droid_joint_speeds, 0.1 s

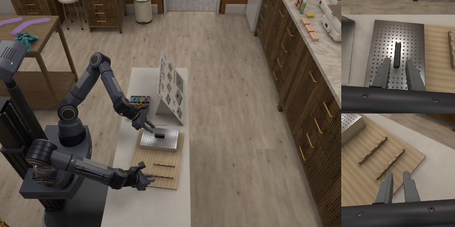R joints -1 21 -13 100 40 31 97, 570 -219 106, 57 43 -71, 60 -80 0, 16. L joints 21 40 61 106 88 -56 71, 557 81 119, 66 -8 -74, -13 -99 -1, 25. Torso joints 430. Base. Camera 688 -910 1306, -2 68 -73, 100 1 -1

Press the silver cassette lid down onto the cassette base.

[0.00, 0.00, 0.00, 0.00, 0.00, 0.00, 0.00, 0.85, -0.02, 0.08, -0.06, -0.06, -0.05, 0.02, -0.02, 0.77, -0.001, 0.000, 0.000, 0.00]
